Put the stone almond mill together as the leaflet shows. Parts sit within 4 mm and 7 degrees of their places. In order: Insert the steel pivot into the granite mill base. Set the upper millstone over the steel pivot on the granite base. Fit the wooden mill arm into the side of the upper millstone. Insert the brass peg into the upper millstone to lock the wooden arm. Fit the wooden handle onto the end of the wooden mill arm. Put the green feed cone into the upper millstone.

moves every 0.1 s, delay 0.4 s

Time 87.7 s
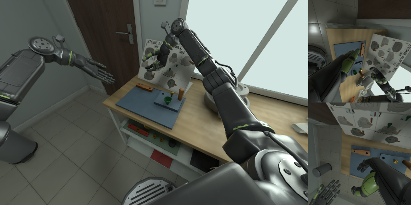C545 R489565385415537463521589541054t515512625i524580625m506581625r490540566l479539560e561556331 L449555369596495528503404473030t556396575i527356597m504346602r482355597l460376585e397555274

R496514505510495485500t500500499i500502500m500501500r500501500l500500501
R496514505510495485500t500499500
R496514504510495485500r500500501
R496515504510495486500
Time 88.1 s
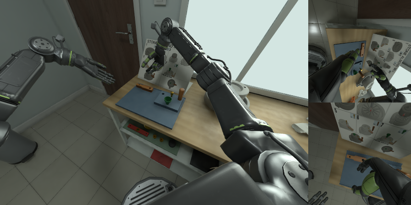C545 R488572388429560463536576554049t515514625i524578625m506579625r490540566l479539559e554552332 L449555369596495528503404473030t556396575i527356597m504346602r482355597l460376585e397555274

R496515504511495486500
R496516504511495486500l500500499
R496516504511495487500
R496517504511495487500e493503499
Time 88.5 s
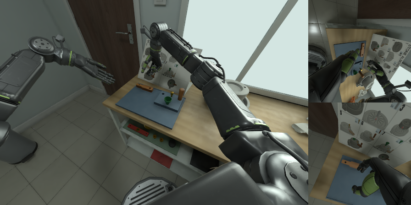C545 R487580391448579468547557567050t515514624i524579625m506579625r490541566l478539560e548550332 L449555369596495528503404473030t556396575i527356597m504346602r482355597l460376585e397555274

R496518503512495487500e494503500
R496517503512495488500
R497517503510496489500
R497516503509497490500
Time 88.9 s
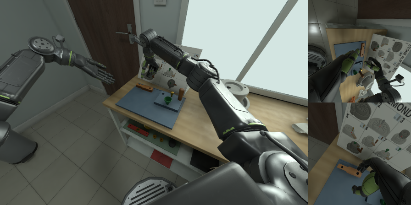C545 R486588393467592479550536579051t515514624i524579625m506579625r490540566l478539559e544552332 L449555368596495528503404473030t556396575i527356597m504346602r482355597l460376585e398555274

R497514502508497492500
R498513501507497494500
R499512501506498495500
R500510500504498497500
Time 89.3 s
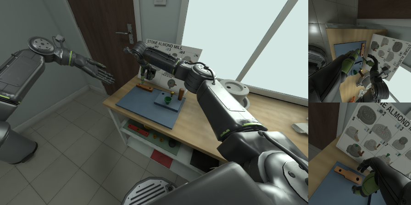C545 R485596396486599493549513586051t515514624i524579625m506579625r490540566l478539559e542554332 L449554368596495528503404473030t556396575i527356597m504346602r482355597l460376585e398555274

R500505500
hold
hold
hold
